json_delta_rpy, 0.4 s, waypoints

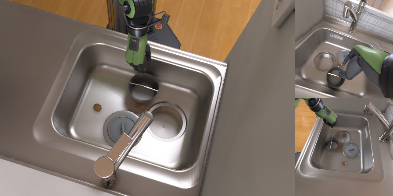R 458 -242 265, 6 31 -95, 62 -76 -21, 15, tips 15 25 124, 15 68 126, 6 43 75, -10 40 66. Camera 859 -511 1134, -31 23 -92, 47 88 6

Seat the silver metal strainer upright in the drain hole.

{"arm": {"position": {"x": -0.3, "y": -0.8, "z": -94.3}, "rotation": {"roll": 0.0, "pitch": -0.1, "yaw": 0.1}, "grip": 0.17, "thumb": {"thumb_x": -0.4, "thumb_y": -0.2, "thumb_z": -0.1}, "index": {"index_x": 0.0, "index_y": -0.1, "index_z": -0.6}, "middle": {"middle_x": -0.1, "middle_y": -0.2, "middle_z": 0.2}, "ring": {"ring_x": 0.0, "ring_y": 0.0, "ring_z": 0.1}}}
